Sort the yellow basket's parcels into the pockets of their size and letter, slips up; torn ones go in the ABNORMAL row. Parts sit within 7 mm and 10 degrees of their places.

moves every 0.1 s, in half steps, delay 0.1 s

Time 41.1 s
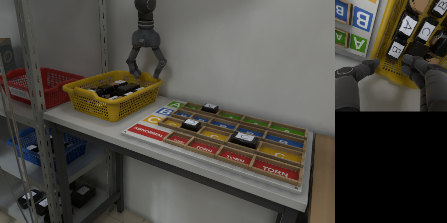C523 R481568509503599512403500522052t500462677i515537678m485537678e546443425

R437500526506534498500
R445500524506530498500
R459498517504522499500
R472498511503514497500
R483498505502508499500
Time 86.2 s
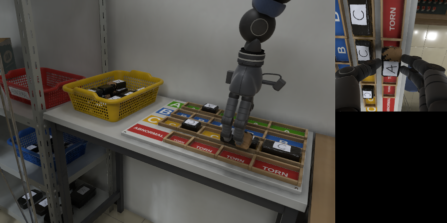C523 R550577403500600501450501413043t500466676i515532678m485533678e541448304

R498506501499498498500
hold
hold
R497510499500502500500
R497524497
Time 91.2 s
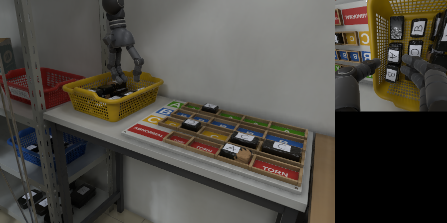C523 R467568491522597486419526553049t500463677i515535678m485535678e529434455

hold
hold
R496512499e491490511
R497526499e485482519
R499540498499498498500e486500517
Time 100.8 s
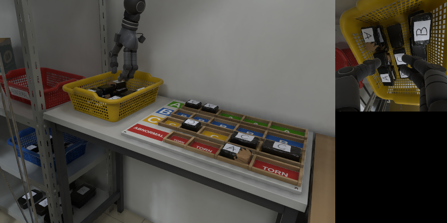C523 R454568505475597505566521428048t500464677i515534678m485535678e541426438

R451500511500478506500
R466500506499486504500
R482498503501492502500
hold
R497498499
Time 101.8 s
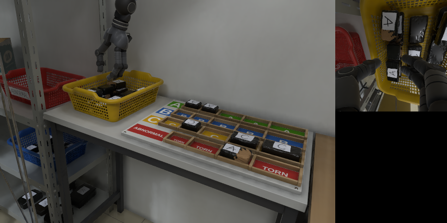C523 R443568508470595501577524441048t500464677i515534678m485535678e536428446

R494542502501500502500
R494548502e490534509
R494546500e492532507
R492536502502498499500
R496528499
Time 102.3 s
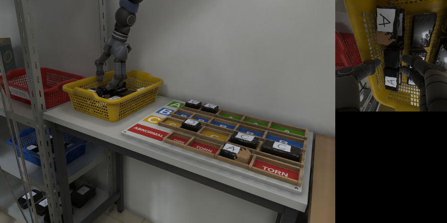C523 R442580509469595501577525442048t500464677i515534678m485535678e534435448

R499520498
R505510494
R510502493
R504500501497500497500
R497498511496502493500
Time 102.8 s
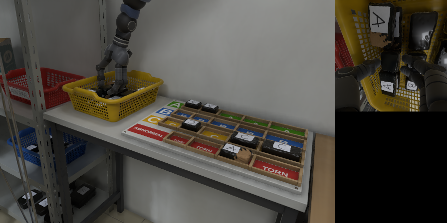C523 R443584508470595501578525442048t500464677i515534678m485535678e534438447

R495498512492502488500
R501500502488502481500
R503500497485502480500
R503500495485502480500
R501500496489500485500
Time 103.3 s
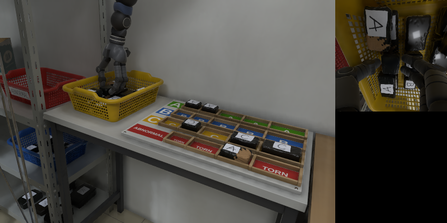C523 R444584509482598492579510439048t500464677i515534678m485535678e527436457

R499500496493500490500t500504500i500496500m500496500
R499498498t500512500i500489500m500488500
R499498498496500495500t500503499i500498499m500497499
Rt500503499i500498499m500498499
hold
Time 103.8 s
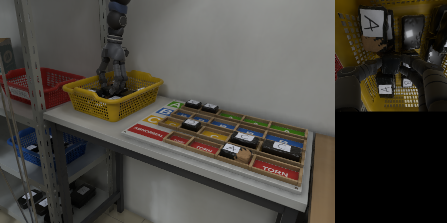C523 R445585508489599487579501439041t500467677i515531678m485531678e522434464

R498498501t500506499i500496500m500495500
hold
R498494501
R497478499
R497456499500502500500
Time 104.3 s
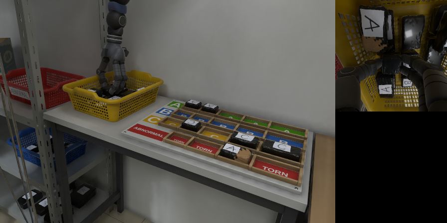C523 R445584508489599487579500439040t500468677i515531678m485531679e521434465

R497428499500508500500e517454486
R499410496502518499500e524442478
R504412486503536497500
R509432476503554495500
R514462466502564493500
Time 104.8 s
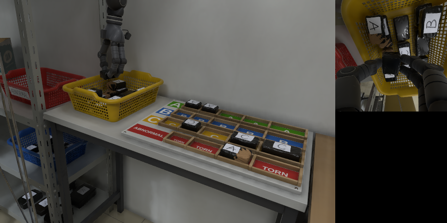C523 R446565507488599491566501425040t500468677i515531678m485531679e527422459

R515484462504566492500
R517496459503566491500e532512456
R515496460503566489500
R515494462501564489500
R515494460499564490500
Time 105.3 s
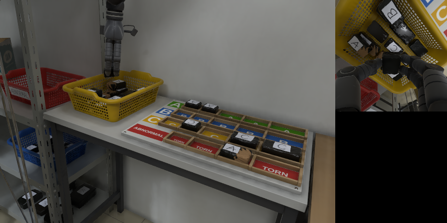C523 R451562497493600500512501401040t500468677i515531678m485531679e535423447

R515496460498564488500
R515496462498566488500e506502492
R515496462496566489500
R518494463494566489500
R515494462493566490500
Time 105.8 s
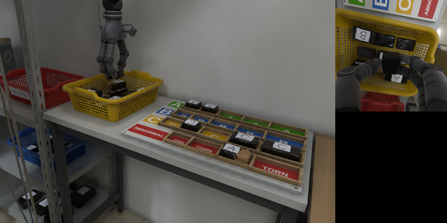C523 R456561487503600500455501411040t500468677i515531678m485531679e538425443

R517496461491564490500e503504495
R520498458488562489500e501502497
R522498455486560488500e503500497
R523500453482558489500e498500501
R524502449477556488500e495476510
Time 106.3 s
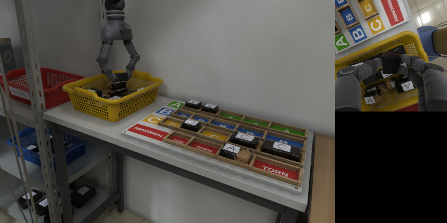C523 R462561475508599487414500449040t500468677i515531678m485531679e539426442

R527504445474552491500e498476507
R529502447472548492500e506494492
R531504444471546494500e514512479
R531508440470544497500
R532506442468544499500e512488484
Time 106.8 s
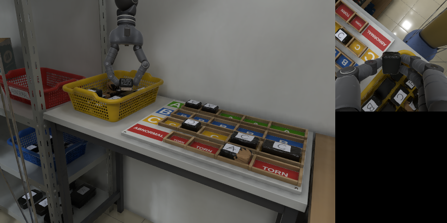C523 R470563461503592462400500492040t500468677i515531678m485531679e539424441

R533508439467544502500e514492479
R533504444468542504500
R533508439468542506500
R534512441469542508500
R531520446470538512500
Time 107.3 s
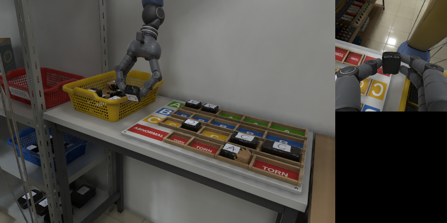C523 R478565444480578440405500531040t500468677i515531678m485531679e545426431

R523542459469528514500
R513564475467518515500e474576538
R503572491471508513500e455582571
R498566501476502512500e445564584
R498552501487500506500e453536571
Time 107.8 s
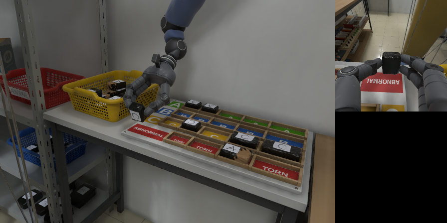C523 R483578437459555428413500549040t500468677i515531678m485531679e543442432

R497538499e470520545
R499516496
hold
hold
hold
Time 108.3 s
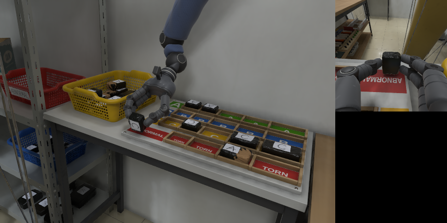C523 R483585436458552426413500549040t500468677i515531678m485531679e537448441

R499498503
R497502503t500504499m500495498
R496504501
R497506499
R497506499m500496499
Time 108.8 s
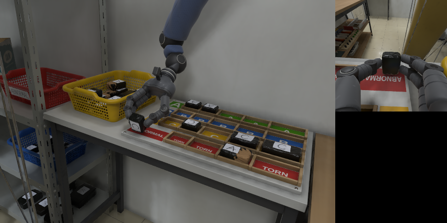C523 R483586437458552426413500549040t500468677i515531678m485530678e536448441

R497508499
R497508499
R497496499t500504499
hold
hold
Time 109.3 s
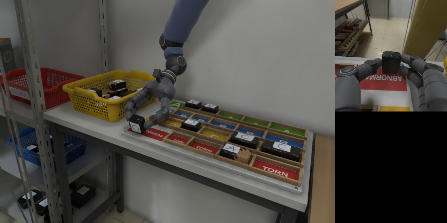C523 R483588437458552426413500549040t500468677i515531678m485530678e536449442

hold
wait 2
R499500503
R500504508
R503506510
R504506511
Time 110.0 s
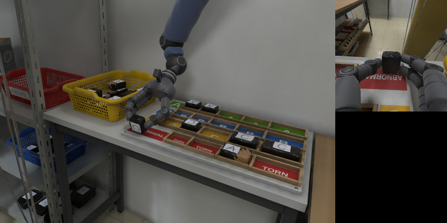C523 R483588438458552426413500549040t500468677i515531678m485530678e536450442

R503506510
R502504506t500503499i500498499m500497499
R501502502t500501500i500499500m500499500
Rt500499500i500501500m500501500
Rt500498500i500502500m500502500
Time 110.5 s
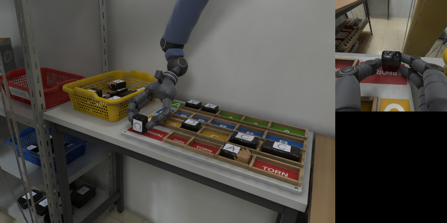C523 R484590440458552425413500549041t500467677i515531678m485531678e534451444

Rt500497500i500504500m500504500
Rt500496500i500505500m500505500
hold
hold
hold
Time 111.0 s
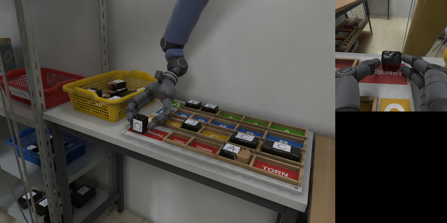C523 R484590440458552426413500549050t500463677i515536678m485536678e534451444

hold
R497496499505500496500t500495500i500504500m500504500
R497494497511500494500
R496492495520500490500
R494492495527500485500i500502500m500502500
R494490494530500482500
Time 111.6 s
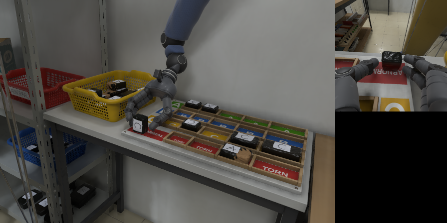C523 R484590439460559430413500549059t500458677i515540678m485540678e538448438

R492490494534500481500e550482405
R492492494534500481500e548496393
R494492494534500481500e544508386
R496492493534500483500e535500399
R493492492534500483500e529494407
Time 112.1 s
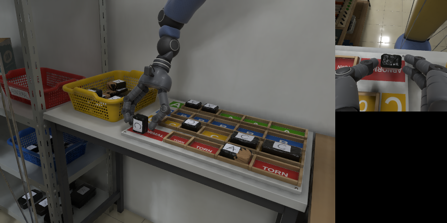C523 R484588439473582450412500548060t500458677i515541678m485541678e550443414

R492490494534502481500e524506404
R494492494534502481500e519518402
R495494491534500481500e517508413
R493496492536500480500
R491496492536500480500
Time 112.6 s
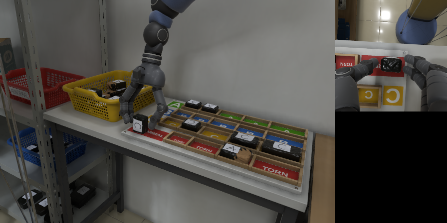C523 R483587438488597478413500549060t500458677i515541678m485541678e556444392

R493496492534500481500
R493498492534500481500
R493498490536500482500
R493498490536500482500e497520403
R493500490534500481500e495526397
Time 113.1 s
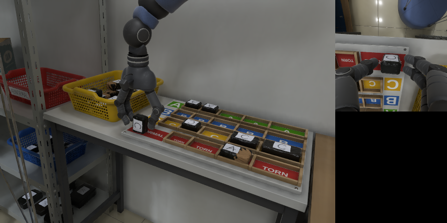C523 R482587437505600509413500549060t500458677i515541678m485541678e557448373

R492500494530500482500e490530396
R494500494525498486500e487526393
R494500495524498488500e483522392
R491502499522498491500
R493500498518500492500e478528404
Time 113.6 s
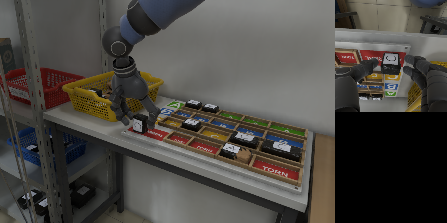C523 R482587436518593532413500549061t500458677i515541678m485541678e555454352

R497500497517500493500
R496500499517498493500e473538429
R497500499518498490500
R497502499518498490500e470552453
R501502496520500490500
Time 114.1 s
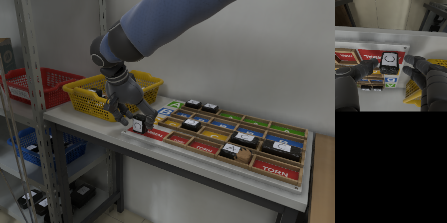C523 R481587435525587544413500549061t500458677i515541678m485541678e549464336

R499504496522500489500e470562470
R499504496521498487500
R497504497526498483500
R497502497532500482500
R496504493535500478500
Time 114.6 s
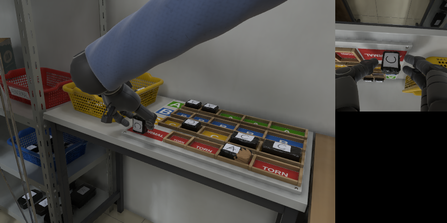C523 R481587435531576557413499549061t500458677i515541678m485541678e542478330

R494504494535500477500
R492506496533502479500
R493504498530502482500
R493504498528500483500e460550479
R495504497526500483500e451546457
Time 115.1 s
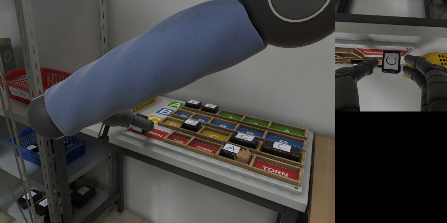C523 R481588434542552574413498550061t500458677i515541678m485541678e532496328

R495504497524500484500e447542443
R494504495524500484500e445540444
R494504495527500485500e441540447
R495504497529500485500e435542447
R494504500528500483500e432544452
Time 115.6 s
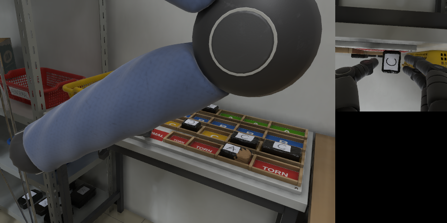C523 R481589433547528583413499550061t500458677i515541678m485541678e518508316

R495504497528500483500e430544457
R495504497525500486500e439536467
R497502497518500490500e457524478
R497500499509500495500
hold
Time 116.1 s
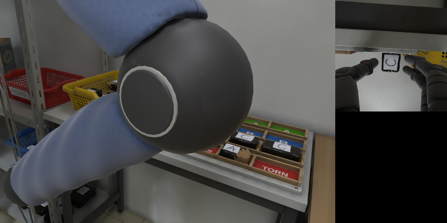C523 R480590433550503587413499550061t500458677i515541678m485541678e502518307

R498498501
hold
hold
Re493500492
R498498501501500497500t500501500i500499500m500499500e489500485
Rt500509500i500490500m500490500e484500482
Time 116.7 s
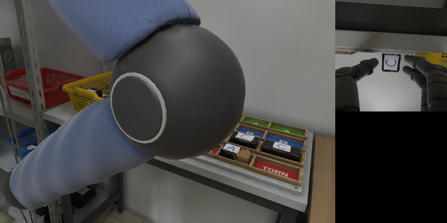C523 R480590433550502587413499550061t500458677i515541678m485541678e501518307

Rt500512500i500488500m500488500
R498498501t500512500i500488500m500487500e492500488
Rt500501500i500499500m500499500
Rt500503499i500498499m500498499
Rt500507497i500496498m500496498
